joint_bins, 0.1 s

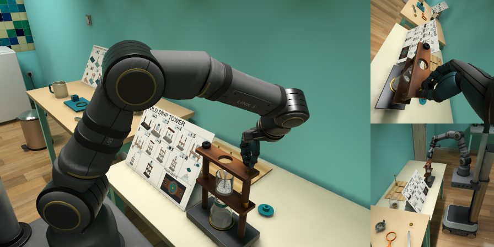R joints 45 23 21 93 31 69 -98, 467 -103 316, -3 1 -100, 49 87 -1, 19, tips 13 22 105, 18 55 106, 4 54 105. Torso joints 569. Base. Camera -41 -431 708, 59 68 -44, 75 -66 -1

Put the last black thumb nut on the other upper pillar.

127 129 128 127 127 128 130 15 128 128 128 128 128 128 128 128 128 128 128 128 128
